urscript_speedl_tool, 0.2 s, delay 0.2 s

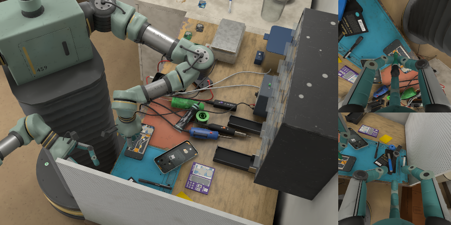R -250 1118 552, 78 50 -38, -51 15 -85, 36, tips 0 -26 146, 23 13 147, -22 12 146. L -125 1153 690, 0 100 0, -90 0 44, 7, tips 0 14 146, 10 -5 147, -8 -3 146. Base. Camera 1259, 1 82 58, 100 -1 0

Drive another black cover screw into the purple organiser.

speedl(in_tool([0.000, 0.000, 0.000, 0.00, 0.00, 0.00]), a=5) # right
rq_move(191) # right
set_thumb([0.000, 0.000, 0.000]) # right
set_index([0.000, 0.000, 0.000]) # right
set_middle([0.000, 0.000, 0.000]) # right
speedl(in_tool([0.002, -0.016, -0.060, 0.00, 0.00, 1.05]), a=5) # left
rq_move(225) # left
set_thumb([0.000, 0.000, 0.000]) # left
set_index([0.000, 0.000, 0.000]) # left
set_middle([0.000, 0.000, 0.000]) # left
set_base([0.000, 0.000, 0.00])
